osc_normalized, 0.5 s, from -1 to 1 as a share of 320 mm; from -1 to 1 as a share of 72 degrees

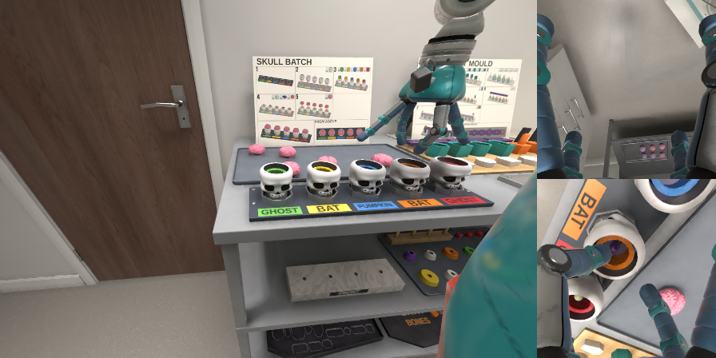R 215 -487 109, 0 0 -100, 70 -72 0, 38, tips 0 -25 123, 94 0 111, 0 26 123, -92 0 112. L 396 370 265, 0 0 -100, 0 -100 0, 126, tips 0 73 123, 73 0 123, 0 -73 123, -73 0 123. Base. Head -41 29. Camera 144 -60 214, 66 -58 -48, -66 -75 0

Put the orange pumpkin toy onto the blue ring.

[0.041, 0.008, -0.045, 0.004, -0.002, 0.627, 0.41, 0.000, 0.000, 0.000, 0.000, 0.000, 0.000, 0.000, 0.000, 0.000, 0.000, 0.000, 0.000, 0.000, 0.000, 0.000, 0.000, 0.000, 0.000, -1.00, 0.000, 0.000, 0.000, 0.000, 0.000, 0.000, 0.000, 0.000, 0.000, 0.000, 0.000, 0.000, 0.000, 0.000, 0.000, 0.000, 0.000]
